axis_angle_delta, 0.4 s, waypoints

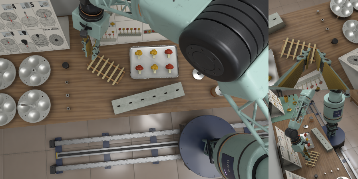R 757 -622 940, 24 31 -92, 85 -53 4, 19. Base. Camera 578 -310 1807, -1 -13 -99, -99 10 0

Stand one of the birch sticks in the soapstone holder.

position: 0.5 -0.7 -8.6; rotation: 0.48 0.14 -0.86 5.9
base: 0.0 0.0 0.0
